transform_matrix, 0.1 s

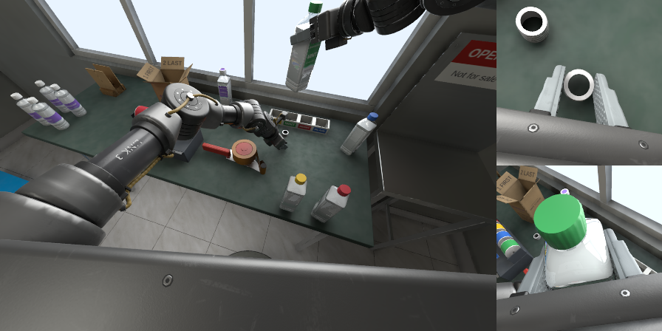R 669 -108 1242, 69 52 -50, 60 -80 0, 53. L 660 -122 823, 29 -52 -81, -87 -49 0, 33. Base. Camera 123 5 1426, 56 4 -83, 6 -100 0
right matrix: 0.401 0.602 0.690 0.669 0.302 -0.798 0.522 -0.108 0.865 -0.001 -0.502 1.242; gripper: 0.053
left matrix: 0.397 -0.871 0.289 0.660 -0.702 -0.491 -0.516 -0.122 0.592 0.002 -0.806 0.823; gripper: 0.033
base: 0.000 0.000 0.000

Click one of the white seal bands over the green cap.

right matrix: 0.400 0.602 0.691 0.666 0.301 -0.798 0.522 -0.141 0.866 -0.001 -0.501 1.241; gripper: 0.043
left matrix: 0.385 -0.880 0.279 0.659 -0.714 -0.475 -0.514 -0.105 0.585 -0.001 -0.811 0.859; gripper: 0.001
